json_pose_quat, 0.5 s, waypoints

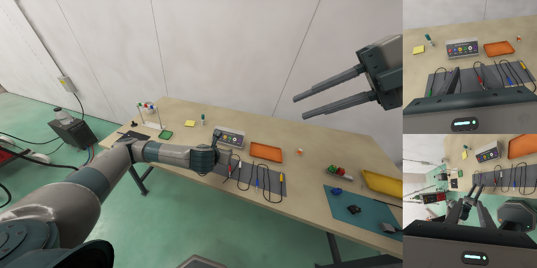R 519 -163 478, 17 69 -70, -26 -65 -71, 44. L 584 34 179, 77 -19 -61, -18 -98 8, 64. Camera 137 21 661, 73 19 -66, 25 -97 0
{"right": {"position": [0.519, -0.163, 0.478], "rotation": [0.385, -0.909, 0.157, -0.029], "gripper": 0.044}, "left": {"position": [0.584, 0.034, 0.179], "rotation": [0.076, 0.894, -0.064, 0.437], "gripper": 0.064}}

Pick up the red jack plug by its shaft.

{"right": {"position": [0.519, -0.163, 0.479], "rotation": [0.398, -0.899, 0.183, 0.006]}, "left": {"position": [0.556, -0.027, 0.082], "rotation": [-0.015, 0.929, 0.033, 0.367]}}
